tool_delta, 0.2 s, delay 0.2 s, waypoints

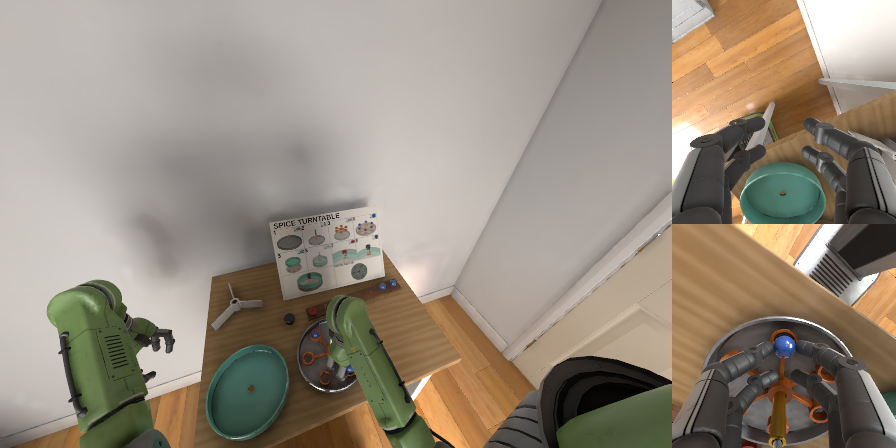R 26 717 268, 0 100 0, -62 0 -79, 22, tips 18 -18 147, 18 20 147, -18 15 146, -18 -15 146. L -472 635 242, 1 100 0, 14 0 99, 42, tips 19 29 146, 18 -29 146, -18 -29 146, -18 29 146. Base. Camera 754, 0 61 79, 100 0 0

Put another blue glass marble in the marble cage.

R500500505500500500507t500496500i500504500m500504500r500495501 L500500500500500500501t500500500i500499500m500500500r500500500 B500500500
